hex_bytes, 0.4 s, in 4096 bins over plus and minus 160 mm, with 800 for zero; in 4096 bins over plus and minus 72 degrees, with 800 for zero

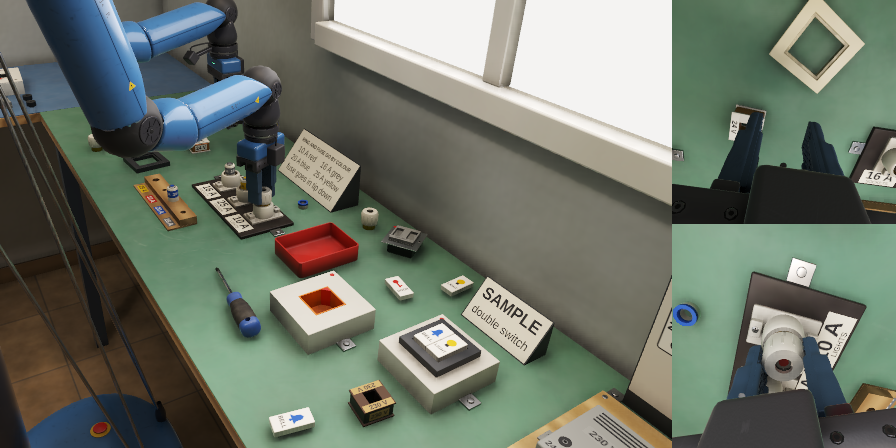R -125 574 1099, -1 100 1, -51 0 -86, 34. L -249 513 1443, 0 100 0, 53 0 -85, 38. Base. Camera 635, 2 50 86, 100 -4 0

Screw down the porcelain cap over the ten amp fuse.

8058007F68017F9A88FFF800800800800800800996800800800
